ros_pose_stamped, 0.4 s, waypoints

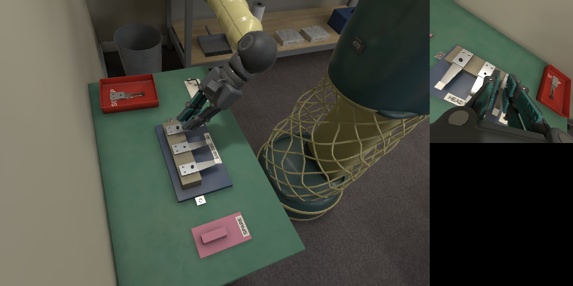R 773 124 109, 63 4 -77, 25 -96 15, 16. Camera 890 523 605, -26 -52 -81, -95 30 11
pose: {position: {x: 0.7734, y: 0.1236, z: 0.1091}, orientation: {x: 0.931, y: 0.143, z: 0.334, w: 0.030}}
gripper: {position: 0.0159}

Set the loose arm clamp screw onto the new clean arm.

pose: {position: {x: 0.7286, y: 0.0581, z: 0.0871}, orientation: {x: 0.936, y: 0.347, z: 0.053, w: 0.016}}
